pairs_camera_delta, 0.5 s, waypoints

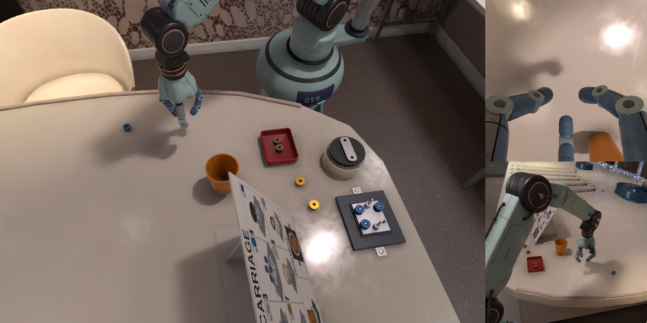R -157 -125 824, 0 54 84, 92 33 -21, 36, tips 0 -26 146, 22 13 146, -23 13 146. Base. Camera 723, 1 -54 -84

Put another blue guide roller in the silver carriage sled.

position x=-188 y=-12 z=+48 rotation rx=-0.3 ry=+0.4 rz=+1.4 thumb thumb_x=+0 thumb_y=+0 thumb_z=+0 index index_x=+0 index_y=+0 index_z=+0 middle middle_x=+0 middle_y=+0 middle_z=+0 | base forward=+0 left=+0 turn_left=+0.0
